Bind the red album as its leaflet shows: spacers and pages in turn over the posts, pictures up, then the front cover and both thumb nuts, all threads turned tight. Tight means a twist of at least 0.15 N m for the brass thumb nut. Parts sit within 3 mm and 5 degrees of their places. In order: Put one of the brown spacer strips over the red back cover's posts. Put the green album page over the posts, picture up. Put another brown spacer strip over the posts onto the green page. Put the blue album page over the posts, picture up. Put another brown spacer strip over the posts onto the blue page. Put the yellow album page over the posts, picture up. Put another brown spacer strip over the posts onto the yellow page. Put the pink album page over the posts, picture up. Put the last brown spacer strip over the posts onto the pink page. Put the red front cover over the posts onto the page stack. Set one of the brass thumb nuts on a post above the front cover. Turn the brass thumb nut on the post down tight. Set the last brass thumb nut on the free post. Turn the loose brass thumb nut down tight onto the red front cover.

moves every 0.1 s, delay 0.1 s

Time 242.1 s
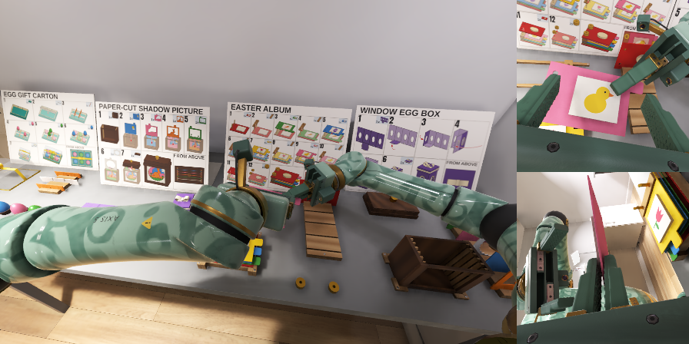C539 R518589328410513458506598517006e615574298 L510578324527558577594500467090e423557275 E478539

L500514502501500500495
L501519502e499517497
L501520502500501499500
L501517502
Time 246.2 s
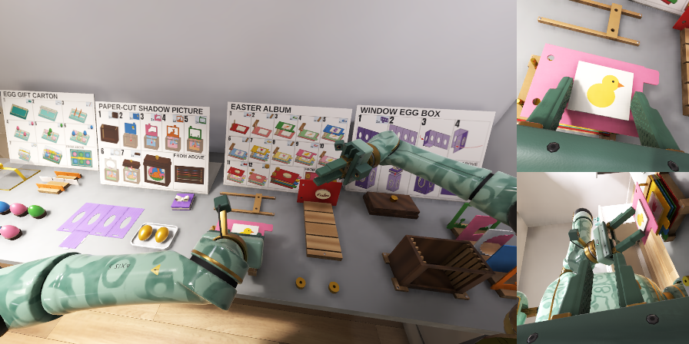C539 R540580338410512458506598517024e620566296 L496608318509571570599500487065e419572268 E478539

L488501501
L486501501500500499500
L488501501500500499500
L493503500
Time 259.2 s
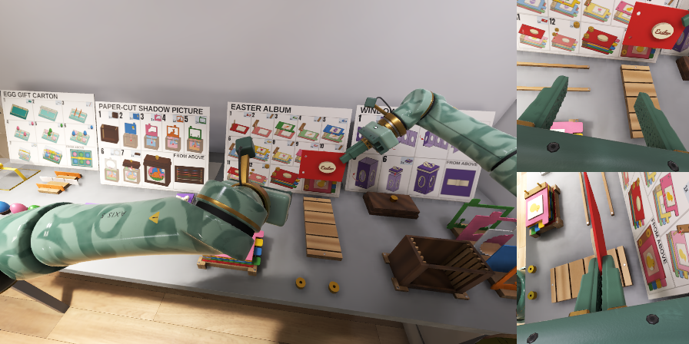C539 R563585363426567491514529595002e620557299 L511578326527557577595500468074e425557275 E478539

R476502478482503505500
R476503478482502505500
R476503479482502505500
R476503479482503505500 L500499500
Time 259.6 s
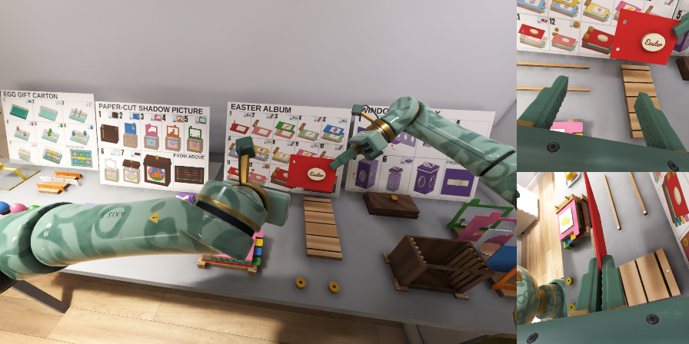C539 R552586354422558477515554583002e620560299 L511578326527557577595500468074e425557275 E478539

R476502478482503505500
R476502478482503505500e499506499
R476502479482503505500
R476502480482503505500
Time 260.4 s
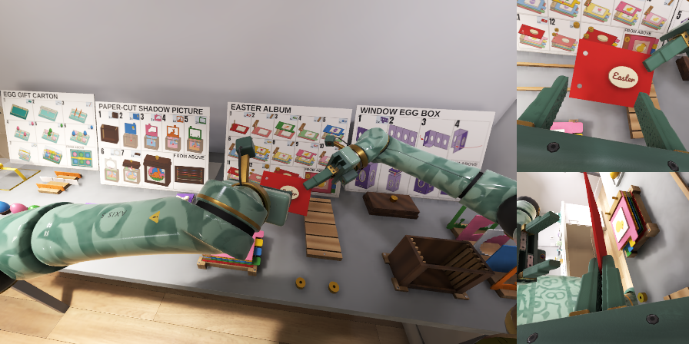C539 R532589337413529460511590542002e618569298 L511578326527557577595500468074e425557275 E478539

R477502481483503505500
R482501485486502504500
R488501489490501503500
R494500494495501501500
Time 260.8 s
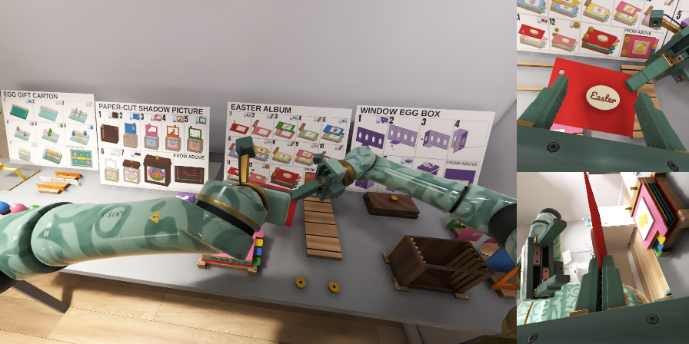C539 R523590330410514458507598520002e617573297 L511578326527557577595500468074e425556275 E478539

hold
R500499499500500500500
hold
L500501500500500500496
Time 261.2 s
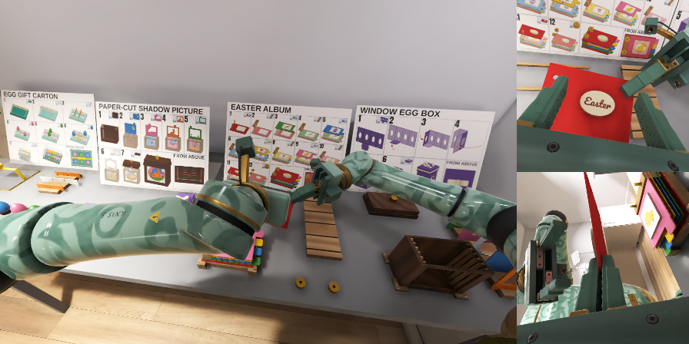C539 R522590329410513458506598517002e617574296 L511578326527557577595500468074e425557275 E478539

R500500500 L501507501
L502514503501501501492
L502519504
L502520504500500500490
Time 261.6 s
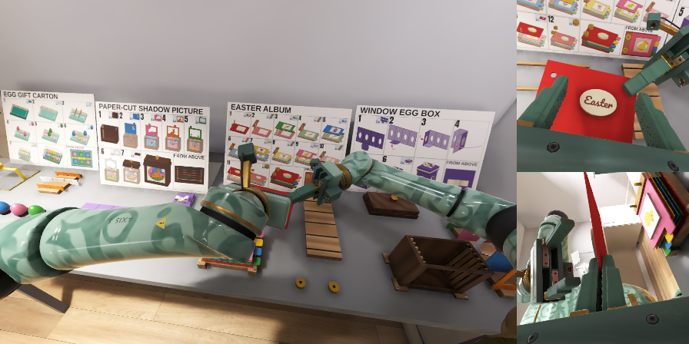C539 R522590329410513458506598517002e617574296 L511583327527557578594501467065e425560275 E478539

L502517502500500500500
L501511501
L500505500
hold
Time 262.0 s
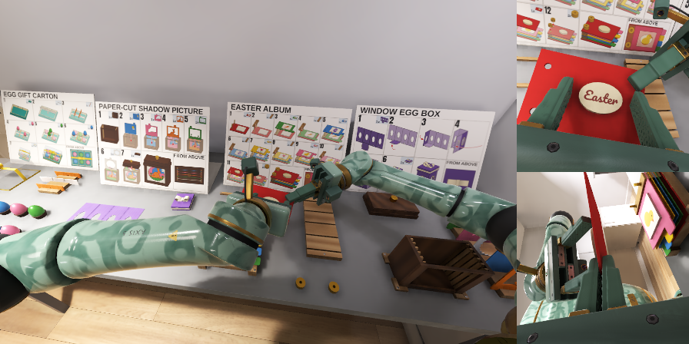C539 R522590329410513458506598517002e617574296 L512589328527557578594501467064e426563274 E478539

hold
L500500500500500500496
hold
hold
L500499499500500500460
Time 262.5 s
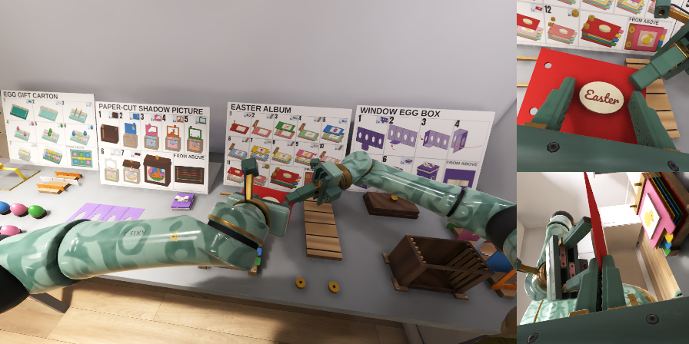C539 R522590329410513458506598517002e617574296 L512589328527557578594501467060e426563274 E478539

L500499499500500500460
L500499499500500500490
L500499499500500500490
L500499499500500500490
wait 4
R500499500500500500522
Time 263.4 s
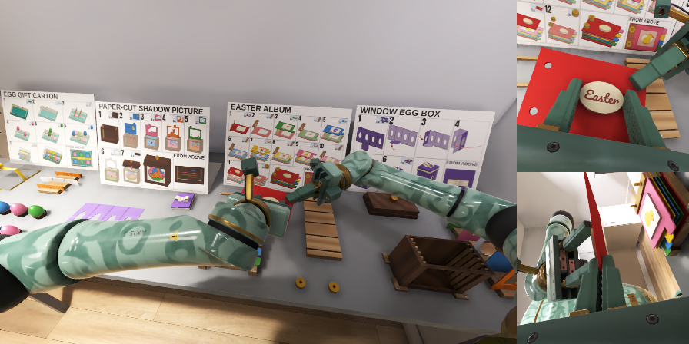C539 R522590329410513458506598517002e617574296 L512589328526557578594501467046e426563274 E478539

hold
hold
R500500499
R505499501
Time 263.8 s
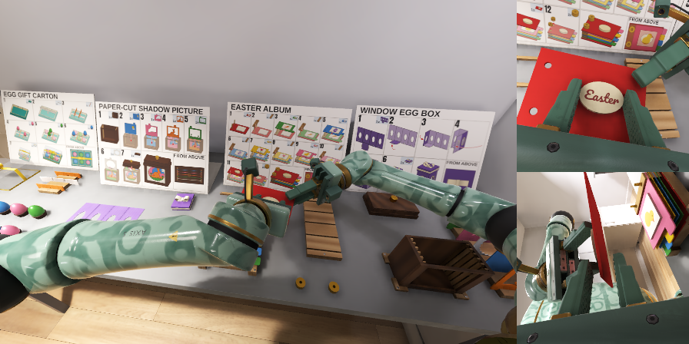C539 R522590329410513458506598517024e617574296 L512589328527557578594501467046e426563274 E478539

R513498505
R522495510 L495501498
R531492513 L487503493500499500500
R534487515 L481510489498497500500
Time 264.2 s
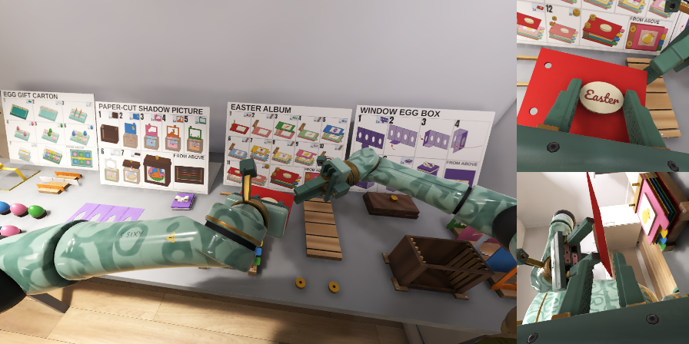C539 R531588333410513458506598517024e619571296 L509590327526557578595501467046e423563273 E478539

R534483515 L479520487495494501500
R529482513 L480529486492490502500
R522486509 L481533485490488502500
R513491505 L483530486491489502500
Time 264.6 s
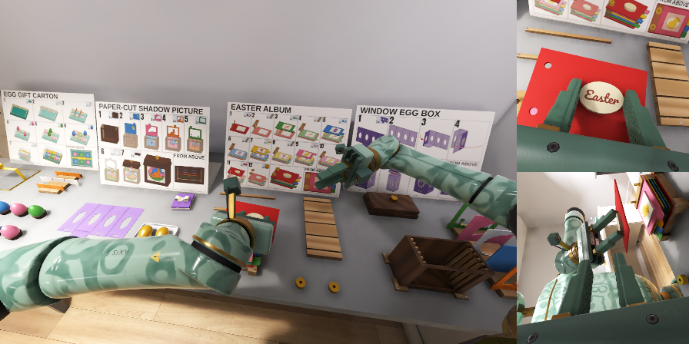C539 R543582339410513458506598517024e621566296 L501601321516565574598500479046e420568270 E478539

R505495502 L487523489493492502500e501514496
L492514493496495501500
L497506497
hold
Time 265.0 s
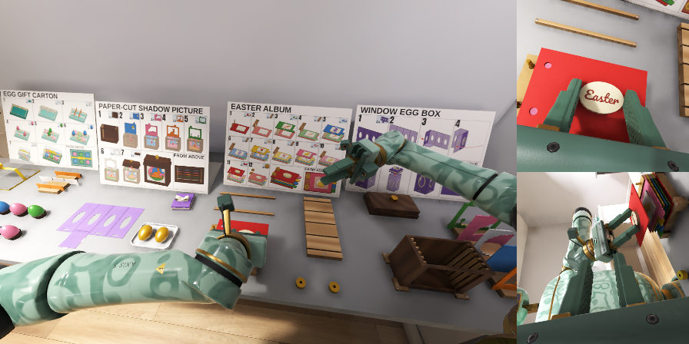C539 R545580339410512458506598517024e621566296 L497607318509570570599500488046e420572269 E478539

hold
L500499500
L496499502
L489500504
L485501505
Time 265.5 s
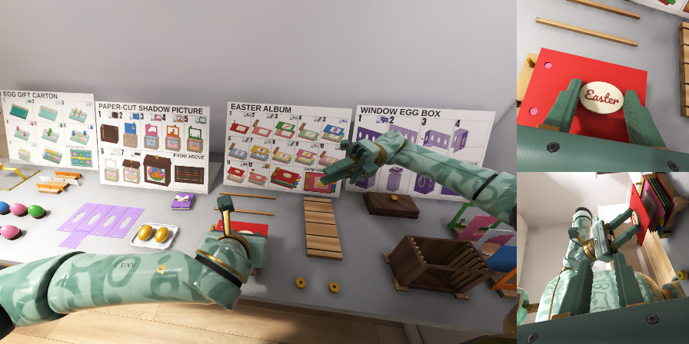C539 R545580339410512458506598517024e621566296 L496607318509570570599500488046e418572268 E478539

L484501505
L489502504499501499500
L495504502
L499504500500500500500
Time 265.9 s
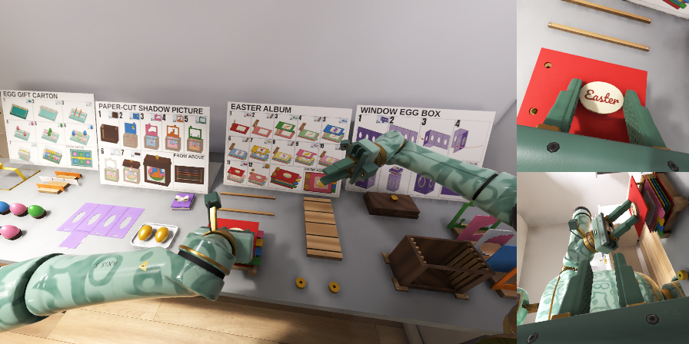C539 R545580339410512458506598517024e621566296 L490608320510571570599499487046e414571266 E478539

hold
L500500500
hold
hold
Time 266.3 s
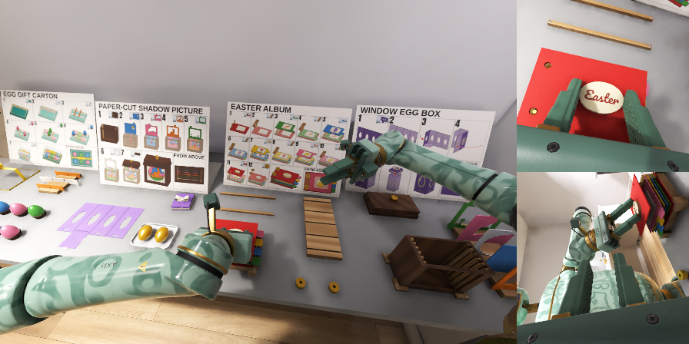C539 R545580339410512458506598517024e621566296 L490609320510571570599499487046e414572266 E478539

hold
L499501500
L499503500
L500505499
L500506499
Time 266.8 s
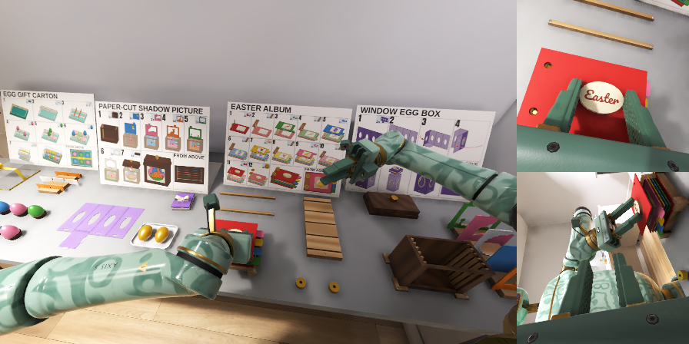C539 R545580339410512458506598517024e621566296 L490611321510571570599500487046e414572266 E478539

L500507499
L500506499
L500506499
hold
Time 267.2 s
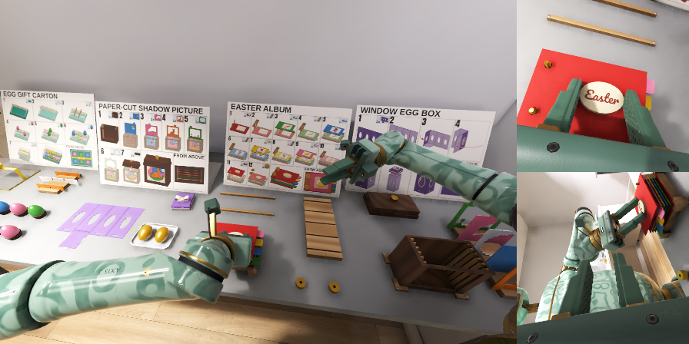C539 R545580339410512458506598517024e621566296 L490614320510571570599499487046e414574265 E478539

L500501500
hold
hold
L500500500500500499512
hold
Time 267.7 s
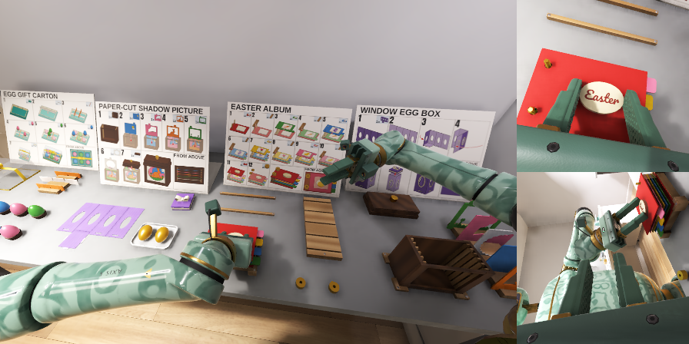C539 R545580339410512458506598517024e621566296 L490614321509571570599500487054e414574265 E478539

hold
hold
L500494499
L500482499
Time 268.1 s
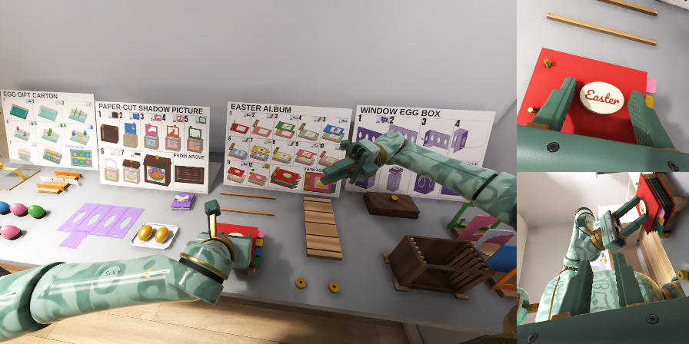C539 R545580339410512458506598517024e621566296 L490613320510571570599499487058e414574265 E478539

L501473498499499500500
L502471495497498500500
L503476490494496500497
L505485483491494499500
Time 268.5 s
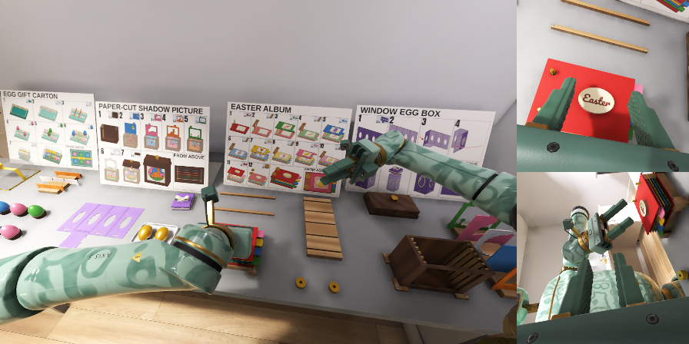C539 R545580339410512458506598517024e621566296 L491602318508574567599498490055e415567268 E478539

L506491477488492499497
L507493474486490499500
L508493473485490498496
L508493473485490498500
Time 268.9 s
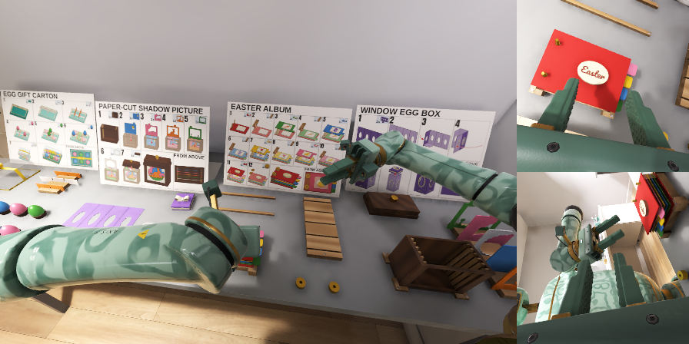C539 R545580339410512458506598517024e621566296 L494599308503585553600495504048e420560273 E478539

L506493476486491499500
L505494481489493499500
L504496488493496499500
L501499494
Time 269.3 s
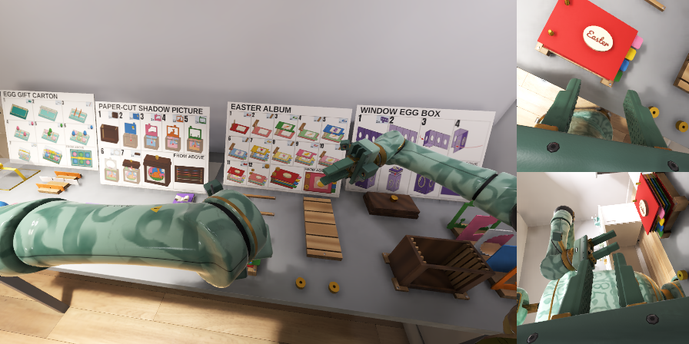C539 R545580339410512458506598517024e621566296 L496596300500592540599494514048e424551276 E478539

L500500498499499500497
hold
hold
hold
hold
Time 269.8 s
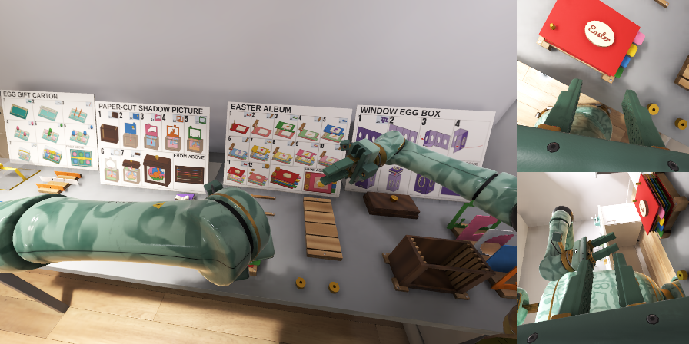C539 R545580339410512458506598517024e621566296 L496596300499592539599494515045e424551276 E478539

B501499497
B505496488
B511491476
B516487465
B519484457
